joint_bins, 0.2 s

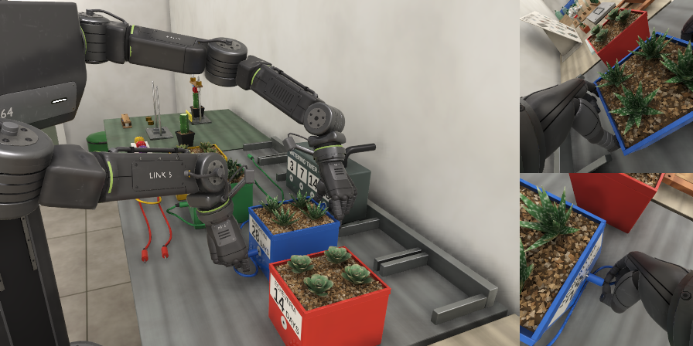R joints 71 11 -100 81 58 -64 136, 517 76 853, -11 59 -80, 60 -61 -53, 0, tips 12 34 90, 15 47 92, 5 38 53, -9 36 47, -18 35 43. L joints 81 33 -102 55 115 -45 -31, 647 202 902, -14 0 -99, -72 69 10, 46, tips 13 1 101, 14 -78 102, 5 -37 63, -8 -34 56, -18 -33 51. Torso joints 773. Base. Camera 801 -511 1300, -36 85 -38, 92 39 1

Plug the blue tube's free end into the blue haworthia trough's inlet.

128 129 128 130 127 129 128 0 128 128 128 128 128 128 128 128 128 128 128 128 128 128 128 128 128 128 127 128 128 127 140 128 128 128 128 128 128 128 128 128 128 128 128 128 128 128 128 128 128 128
